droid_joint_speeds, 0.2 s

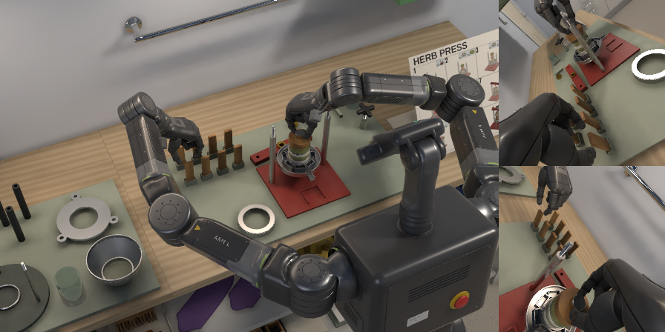R joints 102 25 -74 103 70 -81 47, 519 1 176, 0 0 -100, 87 50 0, 10, tips 15 30 124, 15 64 125, 7 45 63, -10 43 56, -22 42 51. L joints 96 37 -69 47 112 -95 -76, 612 278 118, 0 0 -100, -1 100 0, 17, tips 15 -24 125, 15 -69 125, 6 -43 75, -10 -40 66, -21 -39 60. Torso joints 190. Base. Camera -571 635 1434, 61 -28 -74, -42 -91 -1

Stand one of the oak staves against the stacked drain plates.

[-0.04, 0.02, -0.02, 0.03, -0.04, 0.03, 0.01, 1.00, 0.000, 0.000, 0.000, 0.000, 0.000, 0.000, 0.000, 0.000, 0.000, 0.000, 0.000, 0.000, 0.000, 0.000, 0.000, 0.00, 0.00, 0.00, 0.00, 0.00, 0.00, 0.00, 0.82, 0.000, 0.000, 0.000, 0.000, 0.000, 0.000, 0.000, 0.000, 0.000, 0.000, 0.000, 0.000, 0.000, 0.000, 0.000, 0.000, 0.000, 0.000, 0.00]
